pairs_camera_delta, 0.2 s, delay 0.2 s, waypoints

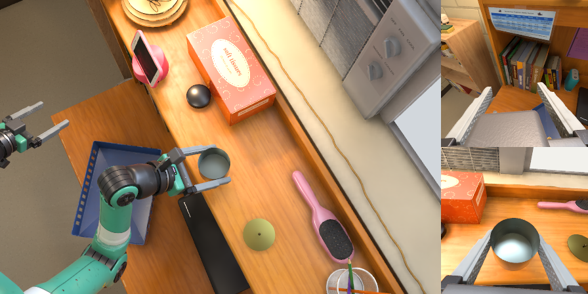R -6 39 953, 76 -14 64, 40 88 -28, 70. L -452 -85 1146, 48 -49 72, 82 55 -17, 80. Base. Camera 1550, 0 -30 -95

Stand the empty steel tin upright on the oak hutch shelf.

R: position x=+80 y=+38 z=+19 rotation rx=+0.0 ry=+2.6 rz=+8.2 grip=-10 | L: position x=+0 y=+0 z=+1 rotation rx=+0.0 ry=-0.1 rz=+0.0 | base forward=+0 left=+0 turn_left=+0.0
